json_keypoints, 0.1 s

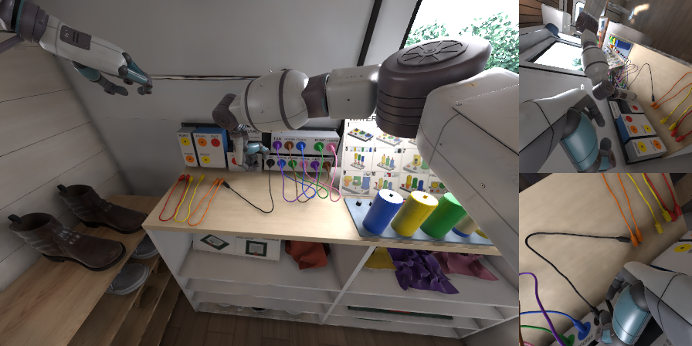R 875 -15 76, 34 -77 -54, 5 59 -81, 14, tips 24 34 133, 26 82 136, 9 54 93. L 772 336 358, 68 2 -73, -5 100 -2, 14, tips 25 -34 134, 26 -82 135, 9 -55 93. Base. Head 0 35. Camera 264 0 453, 81 0 -58, 0 -100 0
{"right": {"points": [834.0, 77.5, 140.9, 874.3, -24.8, 89.9, 875.8, -5.1, 62.7], "thumb": [24.2, 33.9, 132.7], "index": [25.6, 82.0, 135.6], "middle": [8.9, 53.8, 92.7]}, "left": {"points": [690.2, 333.9, 445.9, 771.5, 353.0, 358.1, 773.0, 319.1, 358.7], "thumb": [24.5, -34.2, 133.7], "index": [25.7, -82.4, 135.2], "middle": [9.0, -54.7, 92.7]}, "base": [0.0, 0.0, 0.000], "head": [-0.002, 0.619]}

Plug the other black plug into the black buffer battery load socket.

{"right": {"points": [834.0, 77.3, 140.6, 874.2, -25.1, 89.7, 875.8, -5.3, 62.4], "thumb": [24.3, 33.4, 133.4], "index": [25.6, 82.1, 135.5], "middle": [8.9, 53.8, 92.8]}, "left": {"points": [683.8, 338.0, 442.3, 763.3, 352.1, 351.9, 762.2, 318.6, 352.0], "thumb": [24.6, -34.3, 133.7], "index": [25.8, -82.9, 135.4], "middle": [9.0, -54.7, 92.8]}, "base": [-0.1, 0.0, 0.000]}
